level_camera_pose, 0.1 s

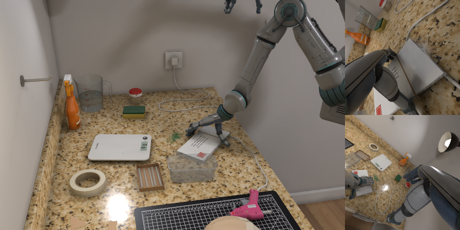R 258 286 1328, 0 100 0, -99 0 -12, 93, tips 15 -10 122, 21 103 119, 4 105 123, -13 105 119, -28 101 98. L 142 756 1176, -8 97 -22, 83 -6 -55, 93, tips 15 34 107, 21 -127 102, 4 -128 106, -13 -129 102, -31 -122 79. Camera 756, 0 48 88, 100 0 0
R565571582500600500401500488093t500500500i500500500m500500500r500500500l500500500 L535689544492597478583494445093t500500500i500500500m500500500r500500500l500500500

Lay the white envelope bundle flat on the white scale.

R564572582 L535688544491597479583496444093t500495505i500508507m500507506r500506505l502506507
